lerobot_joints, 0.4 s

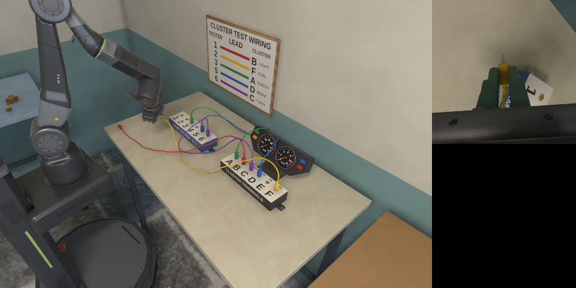R joints 23 26 106 47 49 4, 440 -76 93, 35 46 -82, 76 37 53, 11. Torso joints 419. Base. Camera -137 -973 761, 57 54 -62, 68 -74 -2
{"j1.pos": 23.2, "j2.pos": 25.8, "j3.pos": 105.8, "j4.pos": 47.4, "j5.pos": 49.4, "j6.pos": 4.5, "grip.pos": 10, "t1.pos": 419.1, "forward.pos": 0.0, "left.pos": 0.0, "turn_left.pos": 0.0}

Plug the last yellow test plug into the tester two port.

{"j1.pos": 22.4, "j2.pos": 24.4, "j3.pos": 104.0, "j4.pos": 54.5, "j5.pos": 39.7, "j6.pos": -31.1, "grip.pos": 0, "t1.pos": 419.2, "forward.pos": -0.1, "left.pos": -0.1, "turn_left.pos": 0.0}
